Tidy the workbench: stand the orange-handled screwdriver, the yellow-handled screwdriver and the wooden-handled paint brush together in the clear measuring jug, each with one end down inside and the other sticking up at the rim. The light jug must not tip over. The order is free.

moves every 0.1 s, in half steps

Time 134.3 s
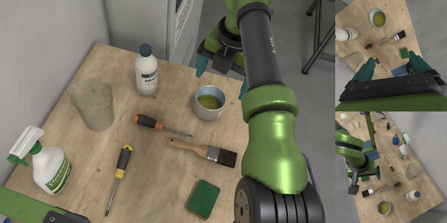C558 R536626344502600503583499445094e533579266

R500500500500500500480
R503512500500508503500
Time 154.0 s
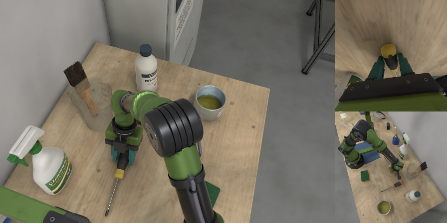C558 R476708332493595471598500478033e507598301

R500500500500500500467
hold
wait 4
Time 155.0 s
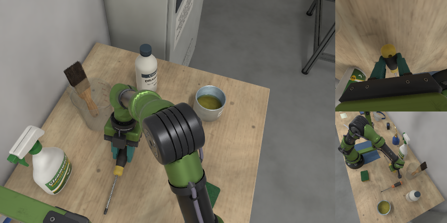C558 R476699332493595471598501478033e508594296

R498392506511492508500
R496390509518488516500
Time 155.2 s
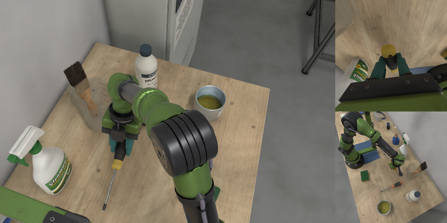C558 R476688333491596475598505481033e511589289

R493390512524484521500
R492390514530480523500
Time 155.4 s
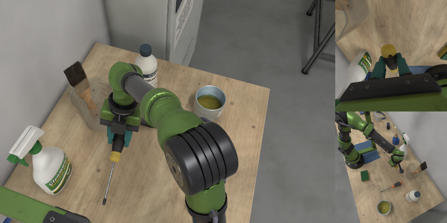C558 R475676334484597483598514488033e516585282

R492390514533480522500
R492388514534480521500
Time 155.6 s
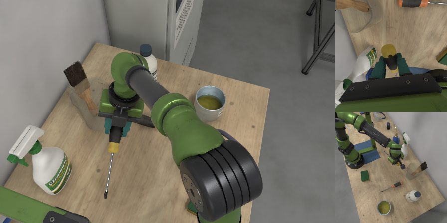C558 R475664335477597494597523498033e521581274

R490388517537480520500
R489388522537478520500
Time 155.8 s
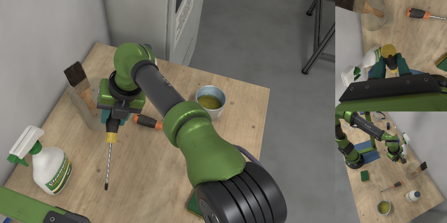C558 R474651337469595505595530509033e525580266

R484388531543476520500
R479394542548472519500
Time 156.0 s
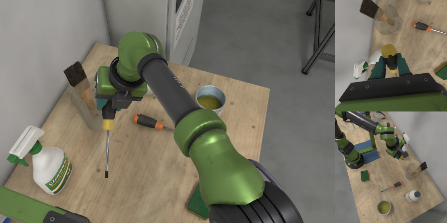C558 R472639340461591516591535522033e527579261

R470408563554468518500
R463428582558466513500
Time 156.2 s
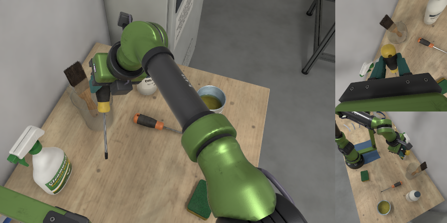C558 R469629346453583529585535540033e528579259

R456462595556468509500
R453496602552470504500
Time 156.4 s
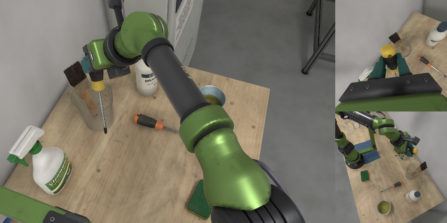C558 R464624356446575539578527556033e527579263

R456516602547472500500
R459522594543476500500
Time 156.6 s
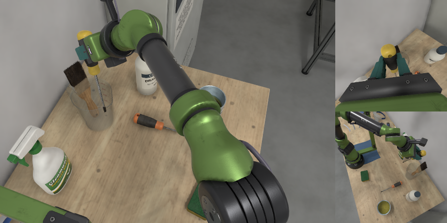C558 R459625367441567545571517568033e524580270

R467520573533484500500
R478514549523490500500
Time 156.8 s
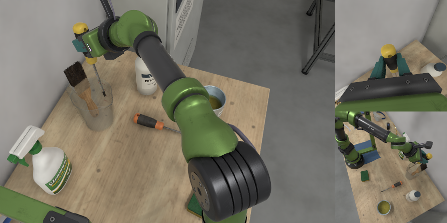C558 R455627376438561549566507575033e522582276

R489508524
hold
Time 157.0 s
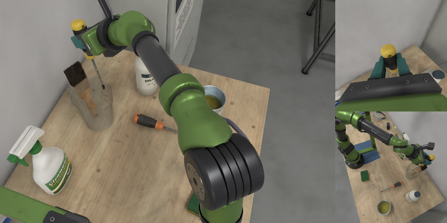C558 R454628379437558551565503576033e521583279

R499502502500500500500
hold
R498504499
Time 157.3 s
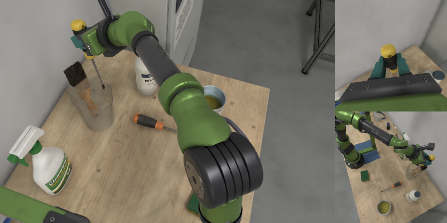C558 R454628379437558551565503576033e521583279

R498518499
R497536500
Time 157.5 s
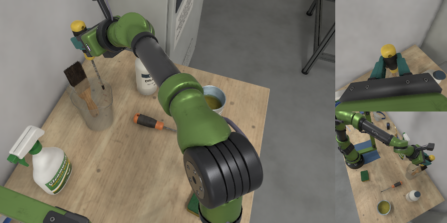C558 R454630379437558551565503576033e521583279

R499560502
R498578503
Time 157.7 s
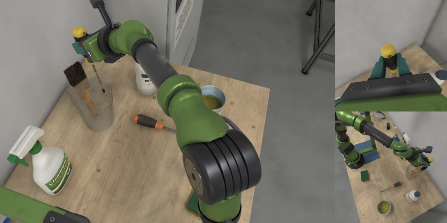C558 R453636379437558551565503576033e521584281

R496588502
R498588503
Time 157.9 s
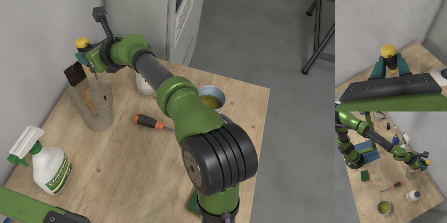C558 R453645379437558551565503576033e520585284

R498588503
R499582502
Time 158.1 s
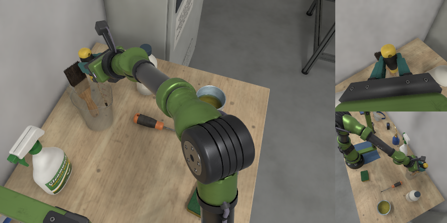C558 R453655380437558551565504576033e521587288

R499566502
R500552500
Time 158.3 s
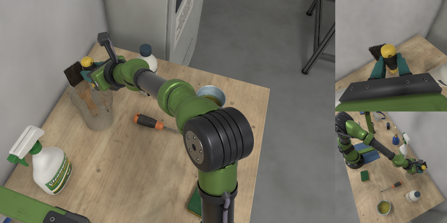C558 R452662380437558551565504576033e522589293

R498538499
R498526499500500500510
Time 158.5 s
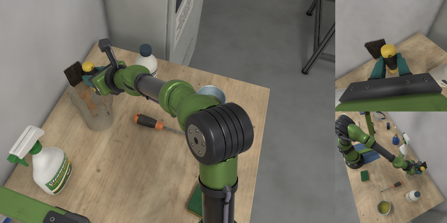C558 R452667380437558551565503576033e523590295

R500514500
hold
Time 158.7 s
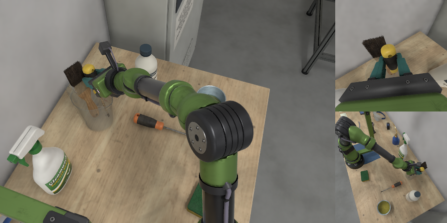C558 R452668380437558551565503576039e523591296

hold
hold
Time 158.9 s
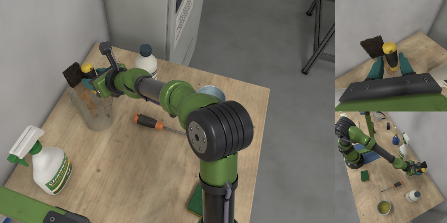C558 R452669380437558551565504576043e523591297

hold
R509484492
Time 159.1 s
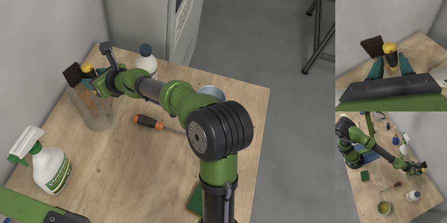C558 R452669380437558551565504576043e523591297

R522468481
R536456472500498500500
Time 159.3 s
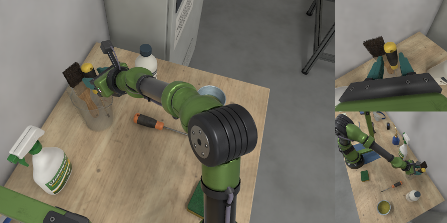C558 R455665378437558551565503576043e524589293

R548456466498496496507
R566486465488490486500
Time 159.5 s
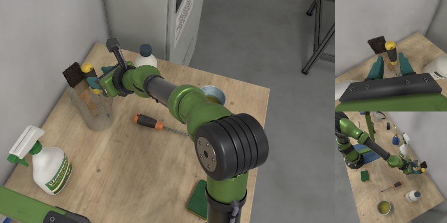C558 R460660374437559550564503577043e525585286

R582526467478484476500
R591554469473480470500
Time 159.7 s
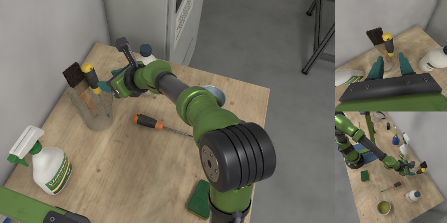C558 R468662371439567542560504580043e526584284

R592566471473476470500
R592570474478476473500
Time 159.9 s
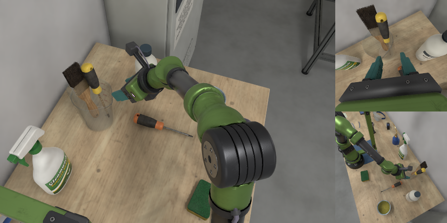C558 R478669368444578530553505585050e527585286

R591568476483478480500
R588566476491478486500
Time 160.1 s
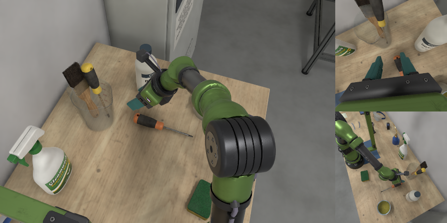C558 R488676365449583521546507588050e528586289

R588564479500480490500
R584560481505482494500
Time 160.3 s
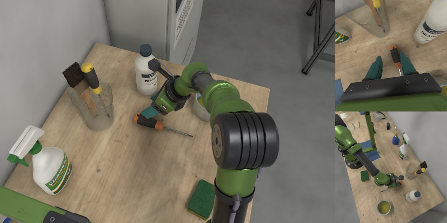C558 R497683363450585516540505592050e531588292

R576554482508484496500
R560542487508488496500
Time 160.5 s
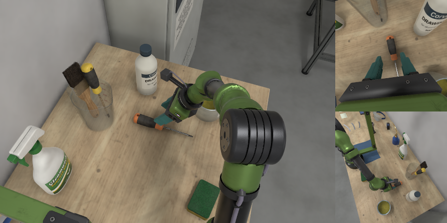C558 R506689361450585516534502594050e534589294

R540528493505492496500
R520514497
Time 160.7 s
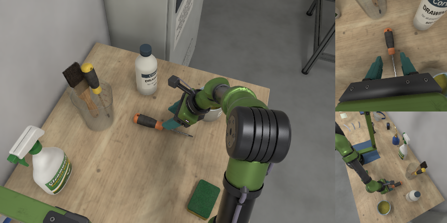C558 R511692360451586516531500595050e536590295

hold
R500500500
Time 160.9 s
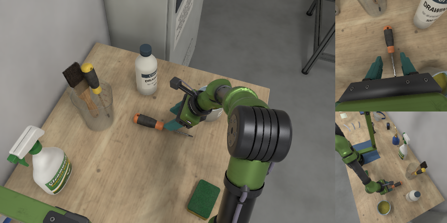C558 R511693360451586516530500595050e536590295

hold
hold
R500520500500500500479
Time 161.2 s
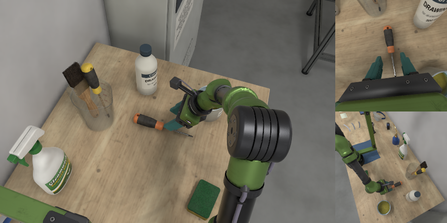C558 R511693360451586516530500595050e536590295

R500540500
R500552500
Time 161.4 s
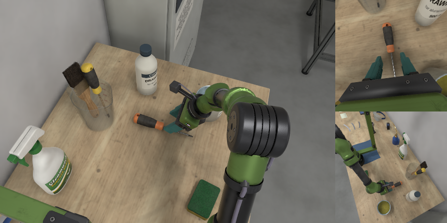C558 R511698360451586516530500595050e537592298

R500556500
R500550500
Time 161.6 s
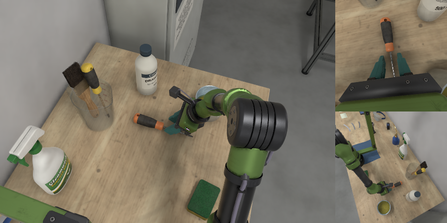C558 R511705360451586516530500595029e538594301

R500536500
R500518500
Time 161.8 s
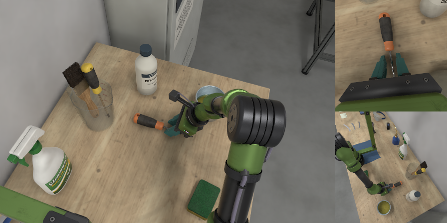C558 R511708360451586516530500595029e539596304

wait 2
R500500500500500500471
hold
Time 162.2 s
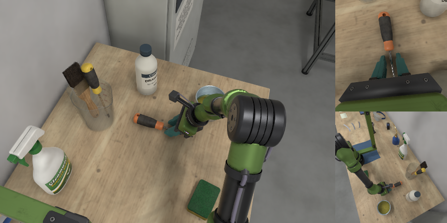C558 R511708360451586516531500595029e539597304

hold
hold
